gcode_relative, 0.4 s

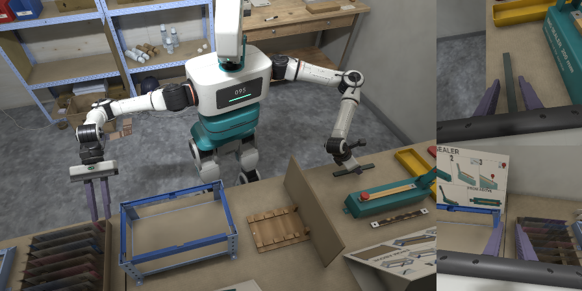R 390 -607 1106, 75 -18 -64, -24 -97 0, 28. L 490 421 877, 12 64 -76, 98 -18 0, 45. Base. Camera 877 -399 1835, -61 25 -75, 41 91 -4

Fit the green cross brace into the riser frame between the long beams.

T2 G91 G1 X0.1 Y0.3 Z-5.9 A0.1 B0.1 C0.1 S5.0
